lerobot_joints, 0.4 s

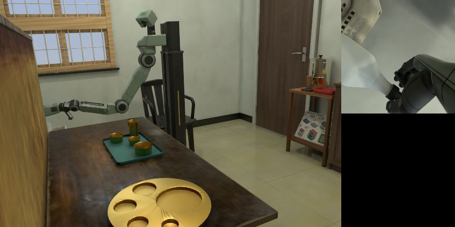R joints -3 29 76 -34 -21 -55, 895 -48 752, 69 -72 -7, 72 70 0, 49, tips 21 19 149, 31 91 150, 8 83 149, -14 50 69. Torso joints 364. Base. Camera 482 2033 1185, -26 -93 -25, -96 28 -5
{"j1.pos": -3.1, "j2.pos": 28.8, "j3.pos": 75.7, "j4.pos": -34.2, "j5.pos": -21.4, "j6.pos": -54.5, "grip.pos": 43, "thumb_x.pos": 20.9, "thumb_y.pos": 18.9, "thumb_z.pos": 148.9, "index_x.pos": 30.6, "index_y.pos": 90.8, "index_z.pos": 149.8, "middle_x.pos": 8.2, "middle_y.pos": 83.1, "middle_z.pos": 149.3, "ring_x.pos": -13.5, "ring_y.pos": 50.5, "ring_z.pos": 69.2, "t1.pos": 363.6, "forward.pos": 0.0, "left.pos": 0.0, "turn_left.pos": 0.0}

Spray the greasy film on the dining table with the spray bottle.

{"j1.pos": -8.7, "j2.pos": 24.9, "j3.pos": 90.9, "j4.pos": -28.4, "j5.pos": -33.2, "j6.pos": -62.4, "grip.pos": 28, "thumb_x.pos": 19.1, "thumb_y.pos": 24.8, "thumb_z.pos": 148.1, "index_x.pos": 30.6, "index_y.pos": 87.6, "index_z.pos": 149.5, "middle_x.pos": 7.6, "middle_y.pos": 81.3, "middle_z.pos": 148.8, "ring_x.pos": -13.5, "ring_y.pos": 50.3, "ring_z.pos": 69.2, "t1.pos": 363.6, "forward.pos": 0.1, "left.pos": 0.0, "turn_left.pos": 0.0}
